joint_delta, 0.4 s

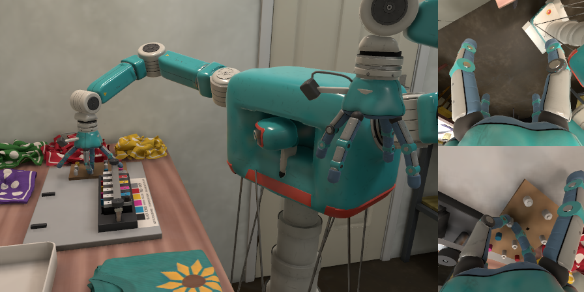R joints 69 97 -86 101 -80 66 -39, 396 -526 43, 1 1 -100, -57 -82 -1, 6, tips 0 -10 123, 94 0 110, 0 9 123, -94 0 110. L joints 100 94 -61 124 -57 104 -32, 317 333 301, 1 1 -100, 0 -100 -1, 126, tips 0 73 123, 73 0 123, 0 -73 123, -73 0 123. Torso joints 380. Base. Camera 817 598 488, -62 -73 -30, -77 64 3

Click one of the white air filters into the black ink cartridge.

R515513513507509528499494t500520487i492500506m500473479r509500507
